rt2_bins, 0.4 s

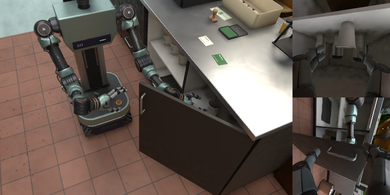R 527 35 748, -19 90 -40, -19 37 91, 109, tips 0 -64 145, 12 63 147, -12 63 147. L 639 492 615, 27 85 -46, -96 29 -3, 86, tips 0 54 145, 12 -49 146, -12 -49 147. Camera 1344 -199 1758, -59 27 -76, 40 92 2

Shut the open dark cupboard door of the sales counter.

0 123 123 126 130 126 129 33 128 128 128 128 128 128 128 128 128 143 104 199 101 122 119 111 128 120 129 128 134 128 128 134 128
